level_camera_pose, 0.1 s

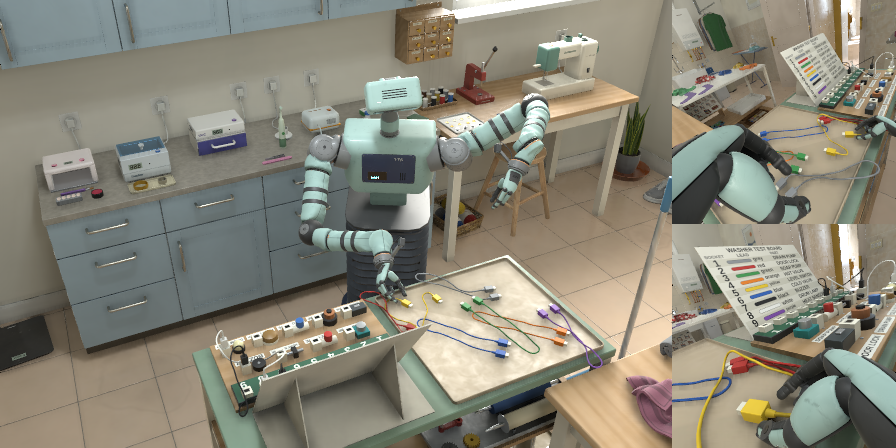R 161 1297 1565, 62 52 -59, -69 -1 -73, 16, tips 13 19 105, 12 59 105, 5 36 62. L 458 1074 1736, -50 87 5, 10 0 100, 15, tips 12 -20 104, 13 -59 105, 6 -36 62. Base. Camera 1320, -1 55 84, 100 2 0
R540824641562552441431499427016t500500500i500500500m500500500 L614768684450587505510500600015t500500500i500500500m500500500 B500500500

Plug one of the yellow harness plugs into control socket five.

R542826639562552441431499427016t500501500 Lm500500499
